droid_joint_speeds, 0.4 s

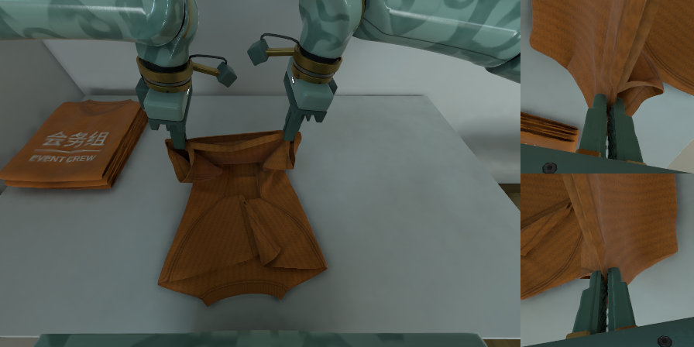R joints 111 28 -88 102 -110 103 128, 483 -58 200, -2 17 -99, 100 8 0, 4. L joints 123 32 -102 109 143 -115 27, 462 155 199, -2 18 -98, -100 -8 1, 4. Torso joints 237. Base. Head 0 54. Camera 183 0 480, 58 0 -81, 0 -100 0

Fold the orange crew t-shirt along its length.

[-0.17, -0.02, -0.08, -0.07, -0.10, -0.16, 0.00, 1.00, -0.23, -0.02, -0.02, -0.05, -0.28, 0.11, -0.07, 1.00, 0.000, 0.000, 0.000, 0.000, 0.00, 0.00]
